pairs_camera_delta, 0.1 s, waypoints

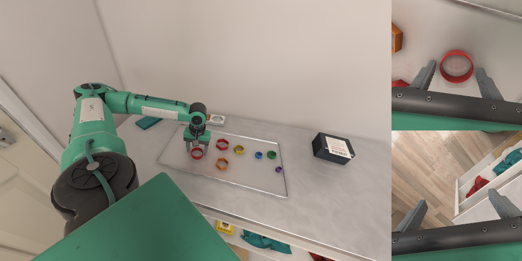R 578 322 65, 0 76 65, -67 -49 56, 110. L 7 97 685, 0 76 65, -97 -17 19, 72. Base. Head 48 41. Camera 553, 0 -76 -65

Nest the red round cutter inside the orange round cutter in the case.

R: position x=+0 y=+0 z=+0 | L: position x=-1 y=+1 z=+0 rotation rx=+0.2 ry=-0.2 rz=-0.4 | base forward=+0 left=+0 turn_left=-0.1 | head pan=-0.8 tilt=+0.0
